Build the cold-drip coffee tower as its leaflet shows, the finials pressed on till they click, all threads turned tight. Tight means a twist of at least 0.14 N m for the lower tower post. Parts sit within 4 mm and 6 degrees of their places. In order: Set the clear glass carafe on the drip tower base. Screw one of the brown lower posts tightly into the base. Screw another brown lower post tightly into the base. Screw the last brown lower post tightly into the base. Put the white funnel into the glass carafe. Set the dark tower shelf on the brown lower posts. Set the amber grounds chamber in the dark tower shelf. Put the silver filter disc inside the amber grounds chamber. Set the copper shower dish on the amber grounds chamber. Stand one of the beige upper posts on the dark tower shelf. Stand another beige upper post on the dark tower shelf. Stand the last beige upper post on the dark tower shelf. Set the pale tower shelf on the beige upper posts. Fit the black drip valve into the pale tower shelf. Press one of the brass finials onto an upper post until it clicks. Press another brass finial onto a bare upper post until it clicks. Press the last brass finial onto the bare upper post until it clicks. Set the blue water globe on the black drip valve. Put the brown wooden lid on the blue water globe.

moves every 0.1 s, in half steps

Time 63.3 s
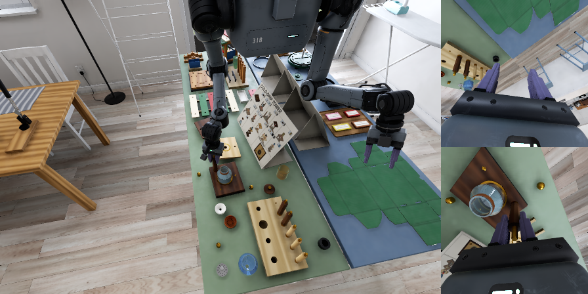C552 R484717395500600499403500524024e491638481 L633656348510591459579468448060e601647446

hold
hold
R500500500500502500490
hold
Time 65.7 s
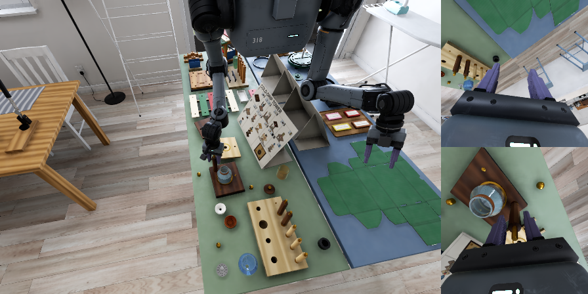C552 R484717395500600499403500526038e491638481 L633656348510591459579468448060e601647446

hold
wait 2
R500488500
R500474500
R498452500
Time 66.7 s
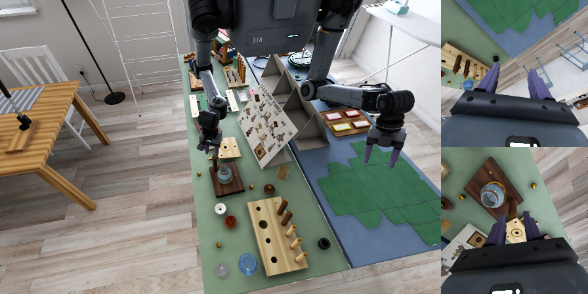C552 R481697395500600499403500523038e469637481 L633656348510591459579468448060e601647446

R423418481502464500500
R430426457502452500500
R454442438502442500500
R498462423500444500500
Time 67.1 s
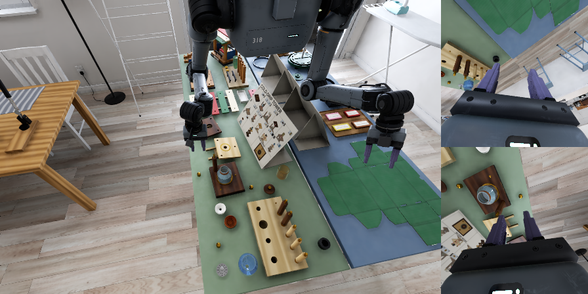C552 R468681386500600499401500487038e465640472 L633656348510591459579468448060e601647446

R537482423500454500500
R543494440500468502500
R531498463500480500500
R517500484
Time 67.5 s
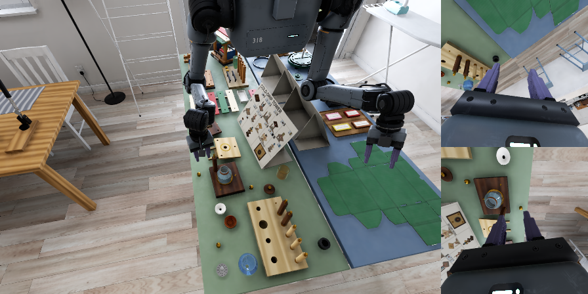C552 R475678373500600500408500461038e464644458 L633656348510591459579468448060e601647446

R507500494
R500500500500500500500
hold
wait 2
R500502500
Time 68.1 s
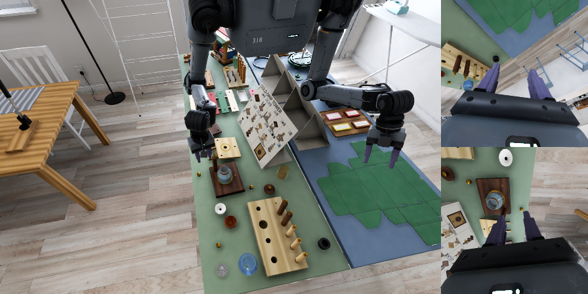C552 R476678372500600500408500461038e464645457 L633656348510591459579468448060e601647446

R502502500
hold
hold
hold
B500497495
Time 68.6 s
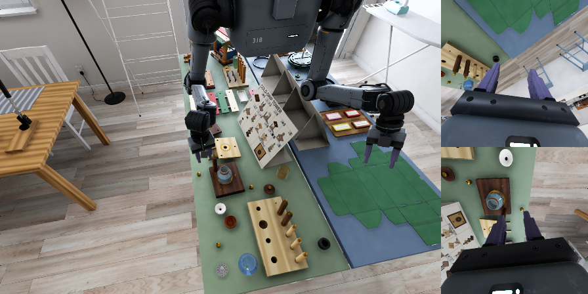C552 R476679372500600500408500461038e464645457 L633656348510591459579468448060e601647446

B501488482
B503476464
B503466450
B503461442
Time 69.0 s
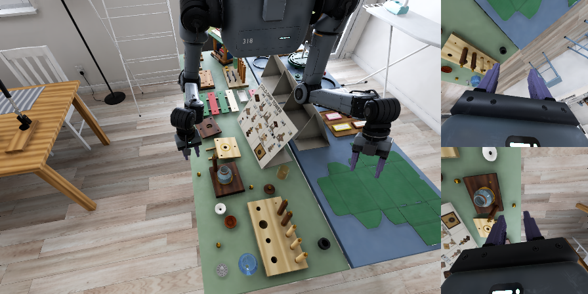C552 R459679377500600500405500470038e455645462 L613656337505591458574468440060e590647438

B503462442
B503467450
B502477464
B501489482
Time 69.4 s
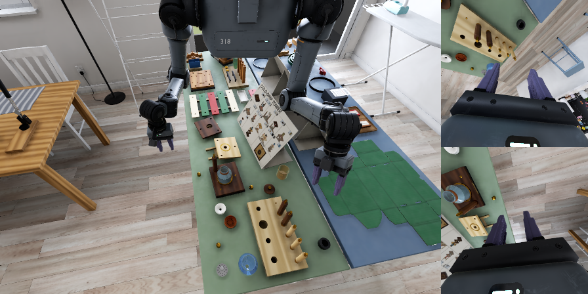C552 R432678387500600500401500485038e442645472 L578657325499591458564468430060e572647427

B502494489
B505488480
B509477462
B512467447
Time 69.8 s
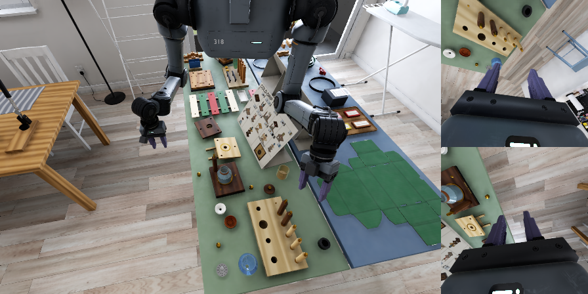C552 R422679392500600500400500492038e437645476 L564656319496591458558468425060e563647422

B513463441
B512464442
B511470451
B508479465
